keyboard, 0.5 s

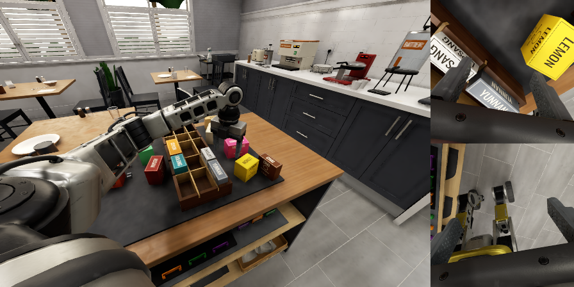R 291 203 13, 0 100 0, 81 0 -58, 110. L 42 349 446, 0 100 0, 86 1 -52, 76. Base. Head 35 35. Camera 469, 0 58 81, 100 0 0

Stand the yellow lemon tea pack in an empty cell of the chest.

L> d59 f1 s19 e15
